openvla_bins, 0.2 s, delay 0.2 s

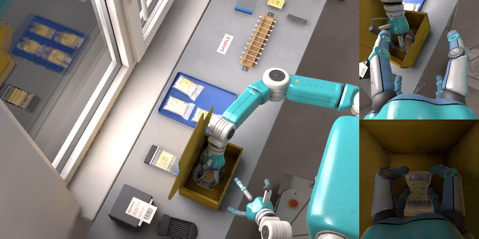R 93 210 1846, -22 83 51, -39 -55 74, 58, tips 0 -36 123, 35 0 123, 0 36 123, -37 0 123. L 221 244 1687, -25 -36 90, 80 -60 -2, 126, tips 0 73 123, 73 0 123, 0 -73 123, -73 0 123. Base. Camera 1808, -3 -40 -92

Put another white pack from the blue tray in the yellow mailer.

128 128 127 128 128 128 142 128 126 128 131 128 128 128 130 128 126 128 128 128 128 128 128 128 128 255 128 128 128 128 128 128 128 128 128 128 128 128 128 128 128
